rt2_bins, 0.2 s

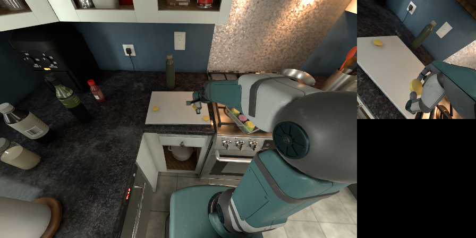R 518 80 1031, 0 1 -100, 99 13 0, 21, tips 16 22 107, 17 71 108, 6 44 65. Base. Head 0 50. Camera 17 173 1539, 64 0 -77, 0 -100 0

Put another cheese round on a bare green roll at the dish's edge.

0 124 91 128 128 128 109 239 128 128 128 128 128 128 128 128 128 128 128 128 128 128
